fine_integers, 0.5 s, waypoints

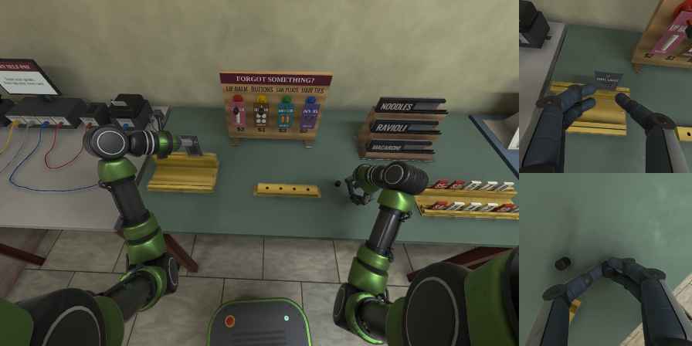R 477 -354 41, 8 -4 -100, -89 -46 -6, 7, tips 0 -12 143, 12 12 146, -12 14 146. L 604 228 203, 71 -6 -71, -9 -100 0, 27, tips 0 23 145, 12 -21 146, -12 -21 146. Base. Head -3 54. Camera 106 -4 703, 59 -3 -81, -5 -100 0
47667,-35449,4070,-26691,16335,-1437,740,0,-1161,14306,1151,1202,14593,-1152,1377,14589,60443,22783,20296,28653,-1242,11893,2659,0,2256,14539,1151,-2122,14610,-1152,-2103,14617,0,0,0,-478,9388

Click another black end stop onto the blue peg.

56094,-29276,11346,-26471,12071,-10322,0,0,1441,12855,1152,-1031,13473,-1152,-969,13399,60441,22798,20292,28651,-1241,11890,2655,0,2209,14496,1151,-2058,14602,-1151,-2114,14612,9,-3,1,-483,9387
